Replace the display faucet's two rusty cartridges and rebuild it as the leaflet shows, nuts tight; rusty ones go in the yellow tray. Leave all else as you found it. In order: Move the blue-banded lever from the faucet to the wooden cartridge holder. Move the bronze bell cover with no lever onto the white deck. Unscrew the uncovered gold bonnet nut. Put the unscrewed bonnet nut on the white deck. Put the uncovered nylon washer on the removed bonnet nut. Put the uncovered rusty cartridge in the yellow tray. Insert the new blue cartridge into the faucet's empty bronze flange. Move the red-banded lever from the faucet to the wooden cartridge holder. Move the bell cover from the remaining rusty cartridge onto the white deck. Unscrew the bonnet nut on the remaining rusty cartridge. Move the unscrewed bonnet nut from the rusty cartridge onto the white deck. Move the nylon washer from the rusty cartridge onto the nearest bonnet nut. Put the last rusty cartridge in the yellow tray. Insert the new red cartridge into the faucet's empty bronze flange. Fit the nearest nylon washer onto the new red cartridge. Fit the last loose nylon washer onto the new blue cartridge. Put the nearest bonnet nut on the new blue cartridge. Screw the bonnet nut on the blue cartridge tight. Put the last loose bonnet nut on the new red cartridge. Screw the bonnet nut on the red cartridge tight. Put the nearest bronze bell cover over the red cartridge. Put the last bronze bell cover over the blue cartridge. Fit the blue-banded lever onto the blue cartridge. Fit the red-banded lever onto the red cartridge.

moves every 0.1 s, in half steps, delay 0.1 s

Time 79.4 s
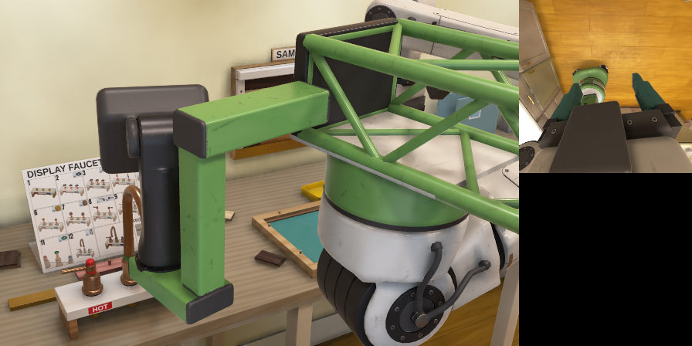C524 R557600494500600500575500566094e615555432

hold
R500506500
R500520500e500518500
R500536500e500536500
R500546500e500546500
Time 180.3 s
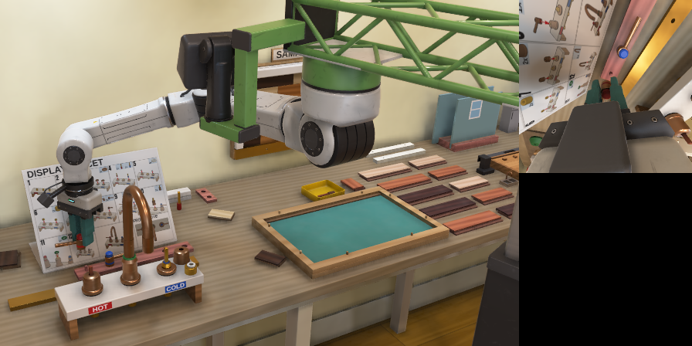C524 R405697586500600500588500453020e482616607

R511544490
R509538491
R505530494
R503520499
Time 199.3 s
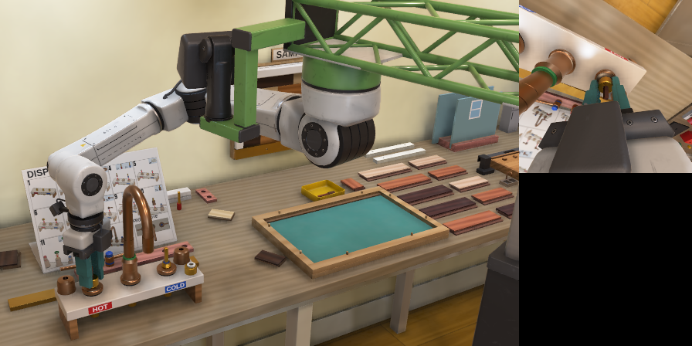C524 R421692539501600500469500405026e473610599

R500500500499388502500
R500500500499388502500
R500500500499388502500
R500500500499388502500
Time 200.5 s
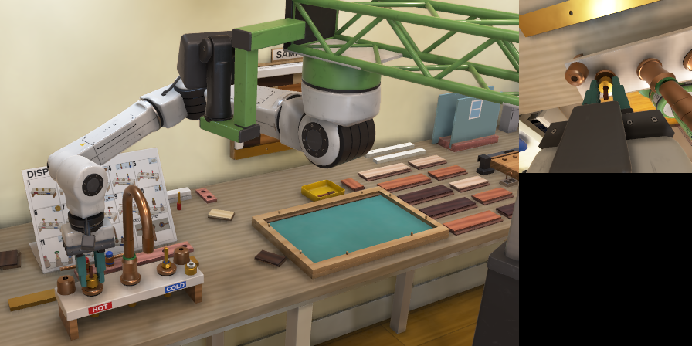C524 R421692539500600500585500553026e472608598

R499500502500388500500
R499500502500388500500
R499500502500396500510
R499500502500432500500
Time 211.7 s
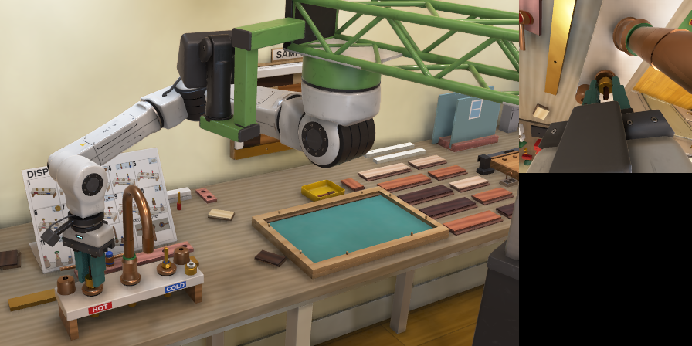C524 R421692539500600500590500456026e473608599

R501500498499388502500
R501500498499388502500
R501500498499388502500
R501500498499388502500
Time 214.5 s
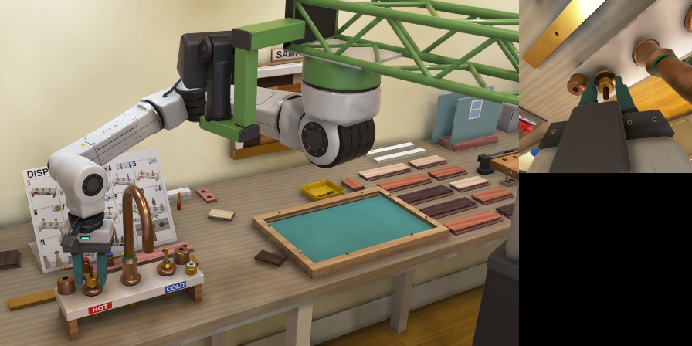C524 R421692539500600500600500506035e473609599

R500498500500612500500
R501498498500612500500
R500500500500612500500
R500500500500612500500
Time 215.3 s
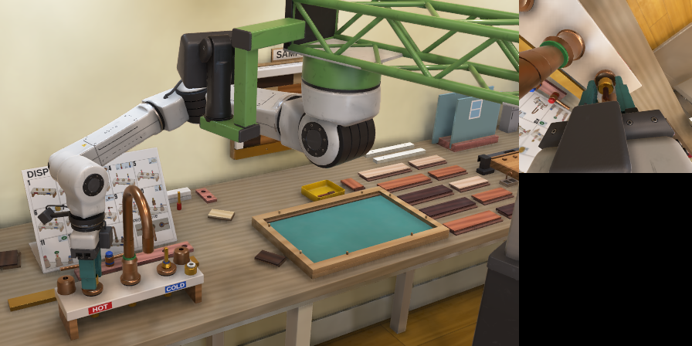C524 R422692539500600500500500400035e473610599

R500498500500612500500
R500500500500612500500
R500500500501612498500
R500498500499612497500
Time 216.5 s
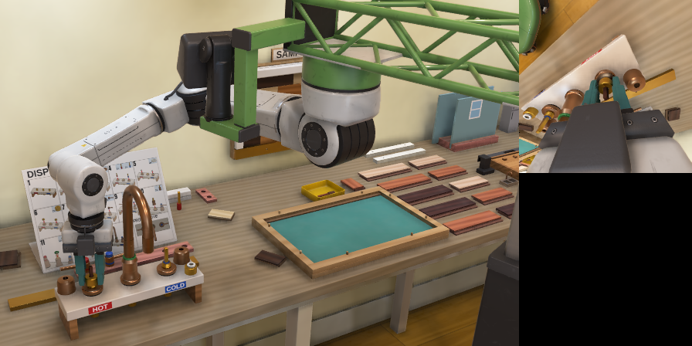C524 R421692539500600499401500487027e473611599

R500500500501392503500
R500500500499392502500
R500500500499392502500
R500500500499392502500
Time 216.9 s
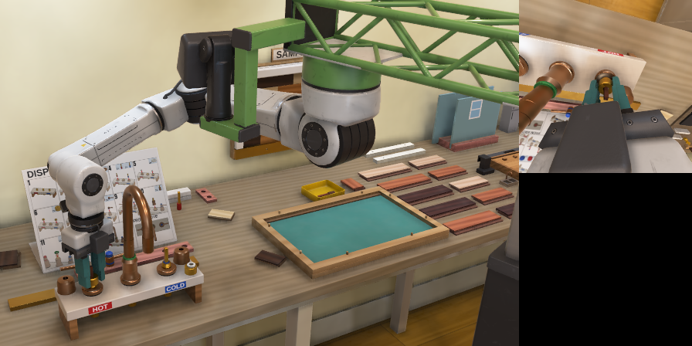C524 R422692539500600500439500421026e473610599

R500500500499392502500
R500500500499392502500
R500500500499392502500
R500500500499392502500
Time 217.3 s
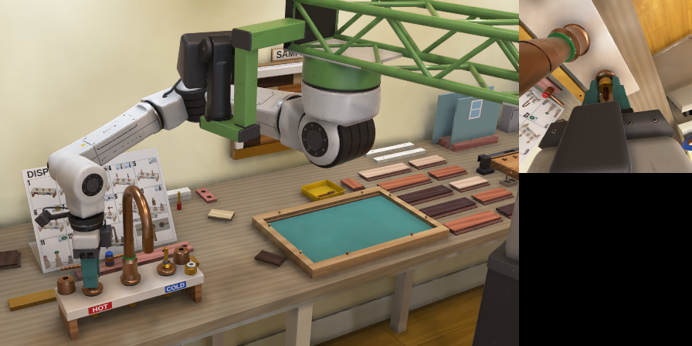C524 R422692539500600500522500402026e473609599

R500500500499392502500
R500500500499392502500
R500500500499392502500
R501500498500398500500
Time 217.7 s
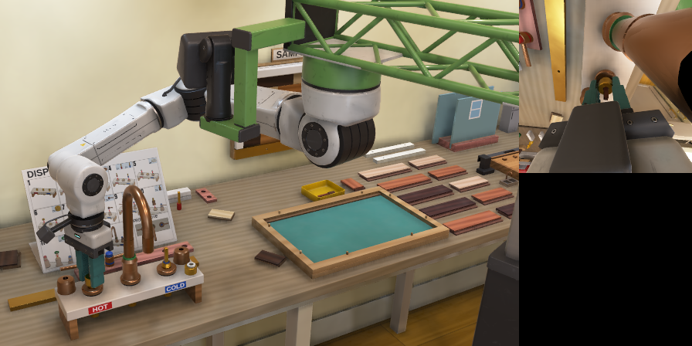C524 R421692539500600500585500447026e472608599

R501496498500436500500
R501492498499476502500
hold
hold
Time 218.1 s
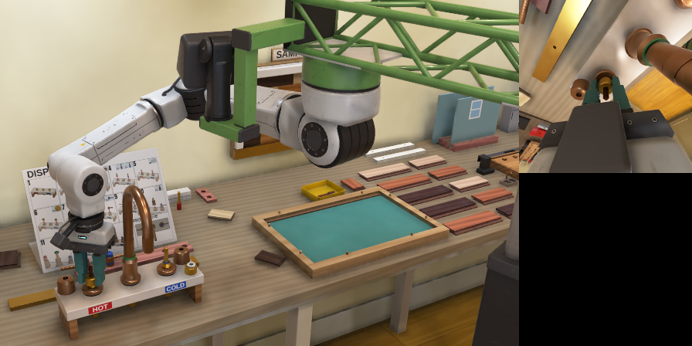C524 R421692539500600500598500482026e472608599

R501492498500454500500
R501492498500408500500
R501492498499390502500
R501492498500396500500
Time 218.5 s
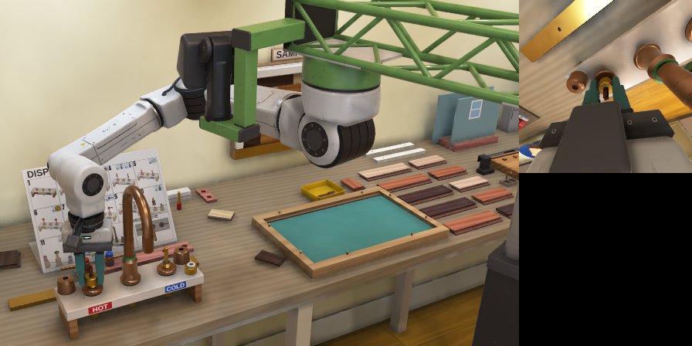C524 R421692539500600500597500524026e472608599

R500496500500432500500
hold
R500500500500496500500
hold
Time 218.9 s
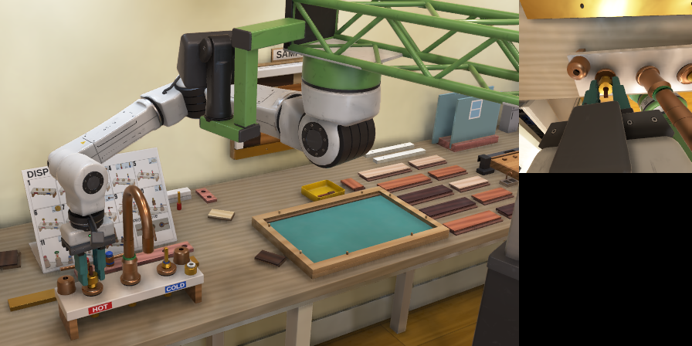C524 R421691539500600500580500560026e472607599

hold
R502484501
R502468501
R500452500
R497444497
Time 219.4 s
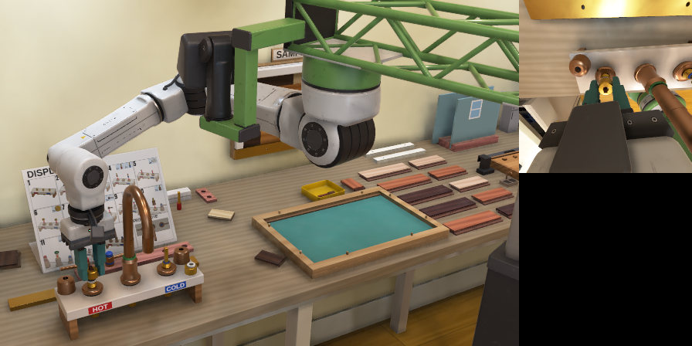C524 R422687539500600500580500560026e473605599

R488452479
R475470458
R469500444
R470526446
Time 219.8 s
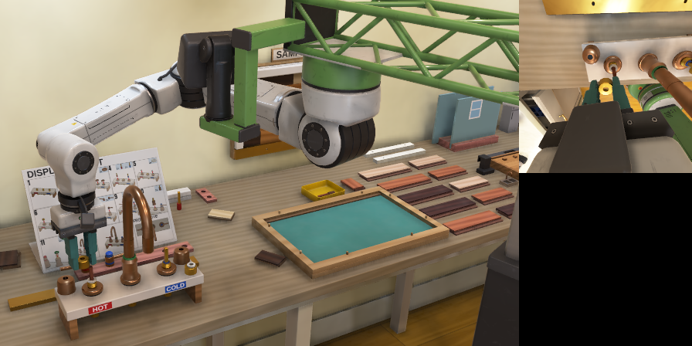C524 R418679533500600500580500560026e470600596

R481556465
R493572486
R501564498
R500546500
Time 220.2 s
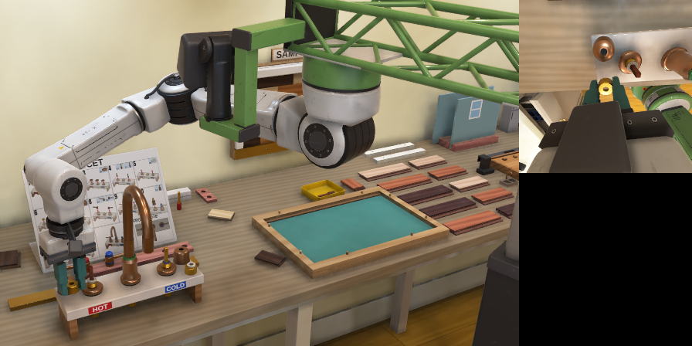C524 R415691527500600500580500560026e464607589

R499528502
R500518500
R502512501
R500508500
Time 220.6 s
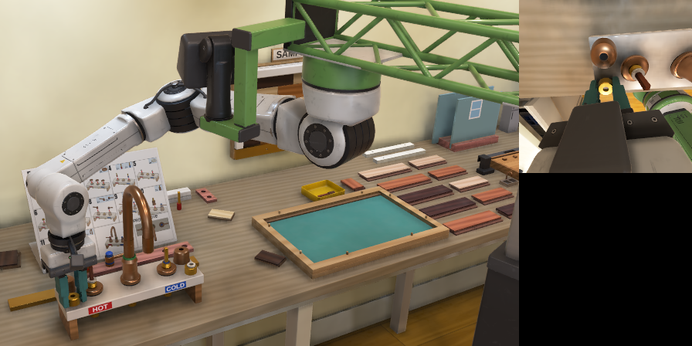C524 R415697527500600500580500560026e464611588

hold
hold
R500504500500500500510
R500508500
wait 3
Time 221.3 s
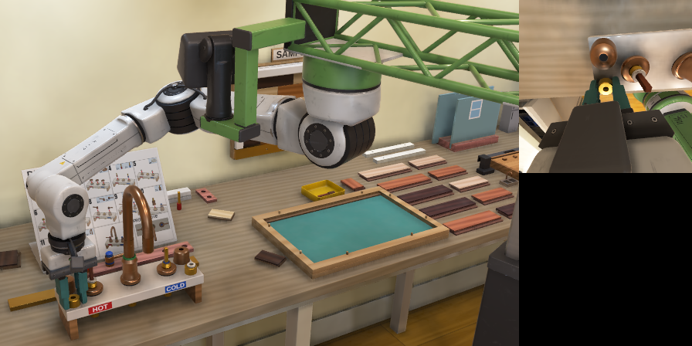C524 R415697527500600500580500560026e464612587

hold
hold
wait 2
R500496500
R500488500
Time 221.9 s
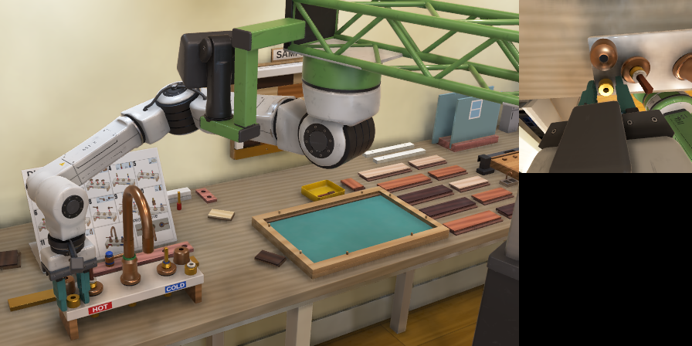C524 R415698527500600500580500560036e464612587

R500474500
R500462500
R502444501500504500500
R505428504500508500500e509464515
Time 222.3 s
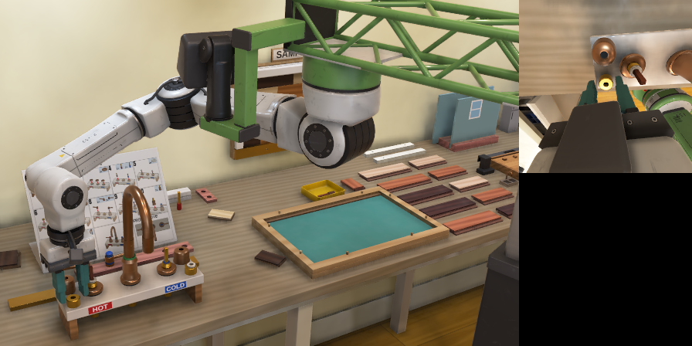C524 R415692527500600500580500560036e464609588

R514430522500512500500
R526448543500512500500
R531480556500512500500
R529508553500510500496
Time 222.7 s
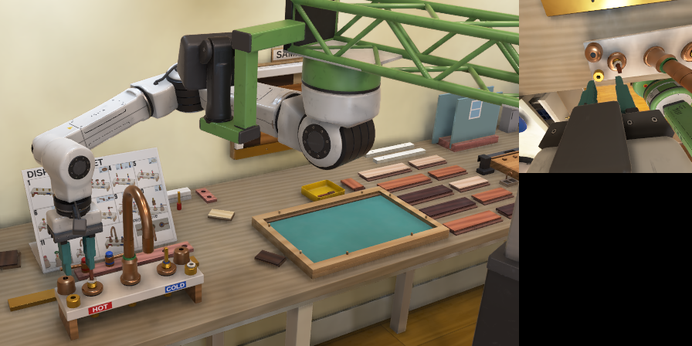C524 R418679533499600500585501553036e468602594

R518528533
R508534510
R503534499
R500526500
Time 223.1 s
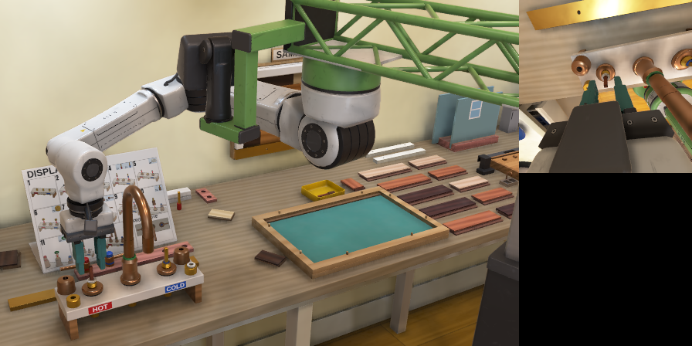C524 R421684539500600500586500550032e473604600

hold
R500504500
hold
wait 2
R500512500500502500495
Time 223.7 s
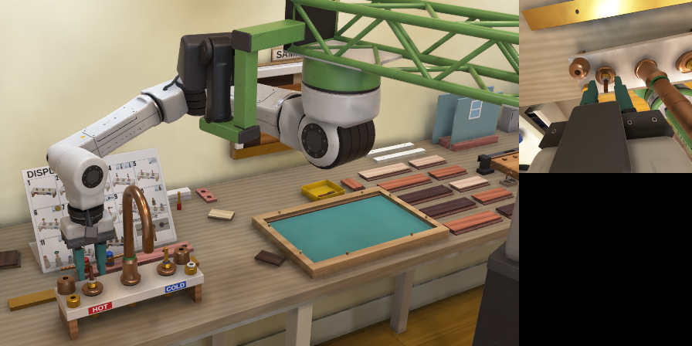C524 R421688539500600500586500550032e473606599

R500522500500502500481
R500520500
hold
hold
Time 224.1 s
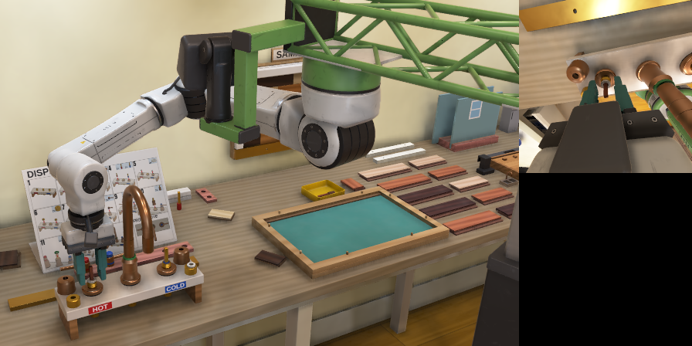C524 R421691539500600500587500550032e473608599

hold
hold
hold
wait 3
R503486499
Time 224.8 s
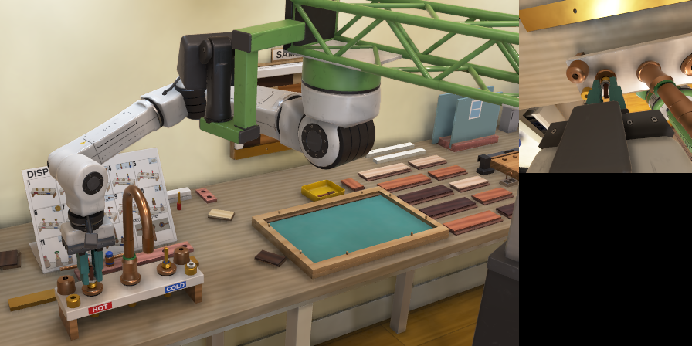C524 R421691539500600500587500550017e473608599

R503470499
R500452500
R497444497
R484452473
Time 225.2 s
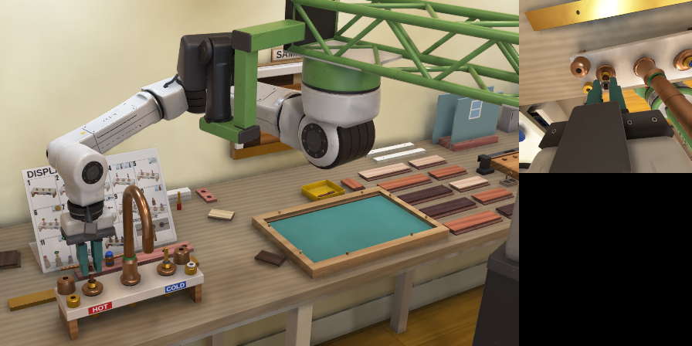C524 R421686539499600500587501550017e473604599

R471472447
R468514441
R473548453
R486562474
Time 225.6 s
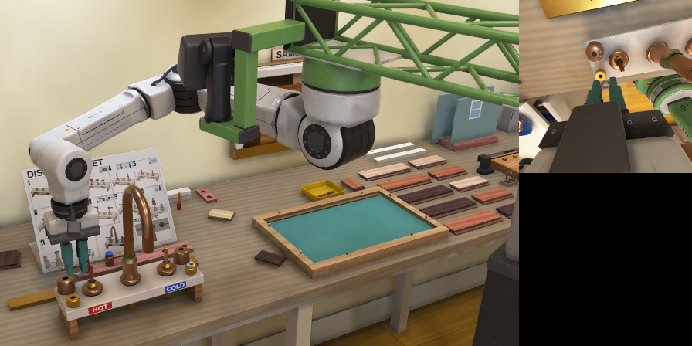C524 R416682529500600500587500550017e467602593

R495554491
R498536499
R500522500
R500512500
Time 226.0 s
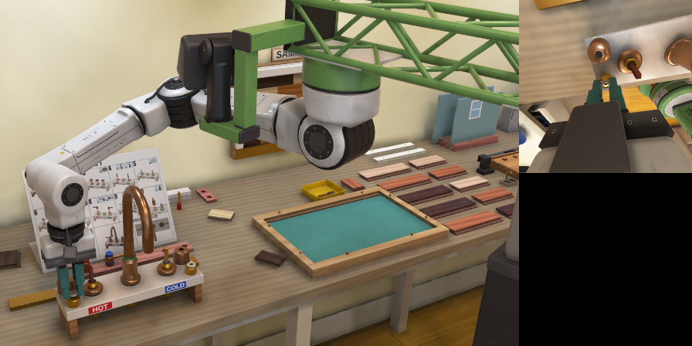C524 R415692527500600500587500550017e464609588

R500508500
R500504500
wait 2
R500500500498500499510
hold
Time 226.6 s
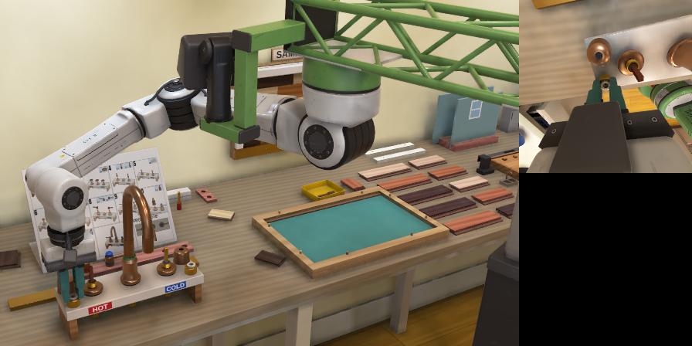C524 R415694527500600500587500550017e464610588

R502500501500500500500
hold
hold
hold
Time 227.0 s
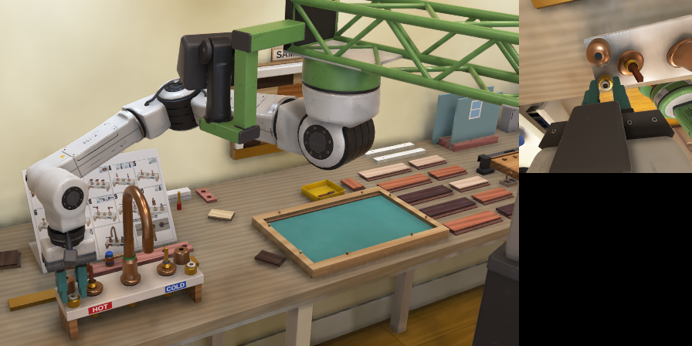C524 R415694527500600500587500550027e464610588

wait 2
R500492500
R501482498498500499500
R502466496486500492500
R503456493472500485500
R506452496465500480500
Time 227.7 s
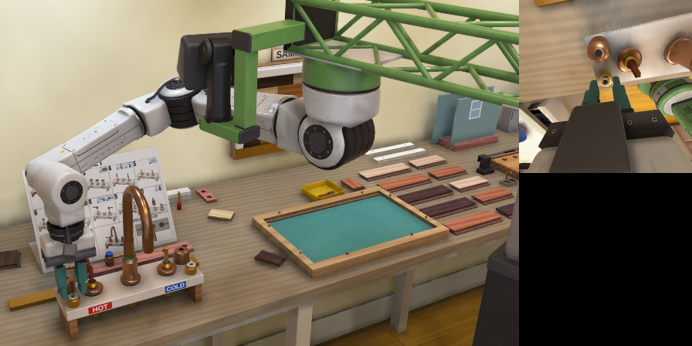C524 R415691527501600498587500550027e465610590

R509454500465500480500
R510462507465500480500
R513472515465500480500
R515482525465500480500
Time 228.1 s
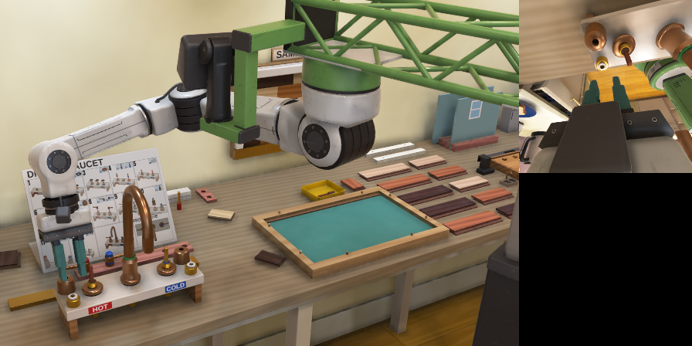C524 R416681527516594471587500550027e470615595

R518488533465500480500
R518494537464500481500
R518498537464500481500
R515506529467500481500
